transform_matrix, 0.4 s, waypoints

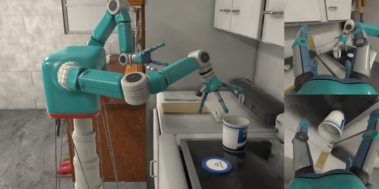R 660 -319 1133, 49 -4 -87, 10 100 1, 126, tips 0 -73 123, 96 0 108, 0 72 123, -96 0 108. L 414 -30 1277, 77 -62 16, -56 -54 63, 126, tips 0 73 123, 73 0 123, 0 -73 123, -73 0 123. Camera 339 -1368 1518, -1 95 -31, 100 0 -1
right matrix: -0.866 0.097 0.490 0.660 0.089 0.995 -0.039 -0.319 -0.492 0.010 -0.871 1.133; gripper: 0.126; thumb: 0.000 -0.073 0.123; index: 0.096 0.000 0.108; middle: 0.000 0.072 0.123; ring: -0.096 0.000 0.108
left matrix: 0.303 -0.560 0.771 0.414 0.572 -0.540 -0.617 -0.030 0.762 0.628 0.157 1.277; gripper: 0.126; thumb: 0.000 0.073 0.123; index: 0.073 0.000 0.123; middle: 0.000 -0.073 0.123; ring: -0.073 0.000 0.123

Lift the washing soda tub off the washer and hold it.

right matrix: -0.859 0.065 0.508 0.661 0.059 0.998 -0.028 -0.319 -0.509 0.006 -0.861 1.134
